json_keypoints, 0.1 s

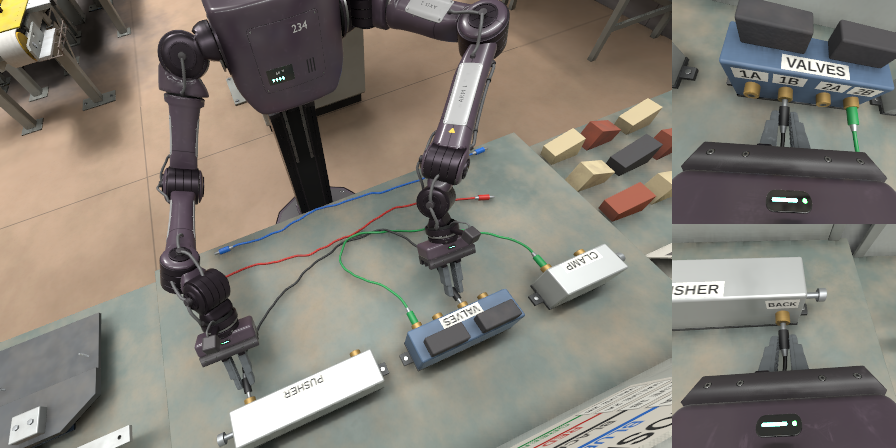R 701 -346 60, 66 -6 -75, 0 -100 8, 14. L 702 139 58, 68 -7 -73, 0 -99 10, 15. Base. Camera 893 -139 783, -53 12 -84, 37 92 -10
{"right": {"points": [621.6, -339.3, 149.4, 701.2, -329.4, 58.6, 701.3, -363.6, 61.4]}, "left": {"points": [621.2, 147.7, 146.0, 702.4, 121.7, 59.8, 702.3, 156.1, 56.2]}, "base": [0.0, 0.0, 0.000]}

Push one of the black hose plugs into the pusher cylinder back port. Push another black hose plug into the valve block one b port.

{"right": {"points": [626.4, -339.3, 149.8, 706.2, -336.3, 59.6, 706.2, -356.3, 61.3]}, "left": {"points": [625.9, 148.0, 146.4, 707.3, 129.0, 59.7, 707.3, 149.2, 57.6]}, "base": [-0.1, 0.0, 0.000]}
